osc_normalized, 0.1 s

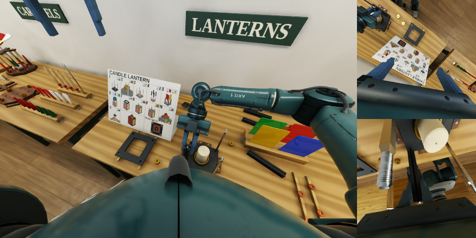R 315 -34 163, -61 22 -76, -34 -94 1, 22. L 461 251 493, 0 0 -100, 0 100 0, 110. Base. Head 0 49. Camera 107 0 565, 66 0 -75, 0 -100 0

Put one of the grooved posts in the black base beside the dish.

[0.000, 0.000, -0.035, 0.004, 0.003, 0.001, 0.99, 0.000, 0.000, 0.000, 0.000, 0.000, 0.000, -1.00, 0.000, 0.000, 0.000, 0.000, 0.000]
